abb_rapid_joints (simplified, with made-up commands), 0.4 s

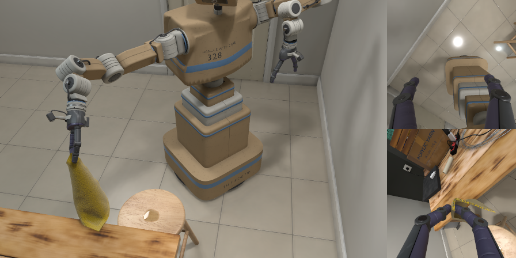R joints 108 82 -45 43 -71 -27 -148, 422 -834 941, 68 -45 -58, -70 -16 -69, 0, tips 0 -7 147, 0 10 148. L joints 127 24 -94 118 -84 28 -85, 342 167 807, -2 0 -100, 0 -100 0, 126, tips 0 75 146, 0 -74 147. Torso joints 266. Camera 1244 -908 1701, -63 39 -67, 56 83 -4
T_ROB_R: MoveAbsJ [108.2,81.7,-44.9,42.7,-70.7,-27.3,-147.9], v10, fine, tool0;
T_ROB_R: g_MoveTo 0.2;
T_ROB_R: Set_thumb [0.0,-7.1,147.4];
T_ROB_R: Set_index [0.0,9.7,148.2];
T_ROB_L: MoveAbsJ [127.3,23.7,-94.3,118.2,-83.7,28.1,-85.1], v10, fine, tool0;
T_ROB_L: g_MoveTo 126.1;
T_ROB_L: Set_thumb [0.0,74.6,146.0];
T_ROB_L: Set_index [0.0,-74.0,146.6];
Set_torso [265.8];

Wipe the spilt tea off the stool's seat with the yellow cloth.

T_ROB_R: MoveAbsJ [93.7,98.0,-53.6,64.3,-71.0,-10.0,-144.6], v300, fine, tool0;
T_ROB_R: g_MoveTo 0.0;
T_ROB_R: Set_thumb [0.0,10.9,138.7];
T_ROB_R: Set_index [0.0,-15.3,135.3];
T_ROB_L: MoveAbsJ [127.3,23.7,-94.4,118.0,-83.7,28.0,-85.2], v10, fine, tool0;
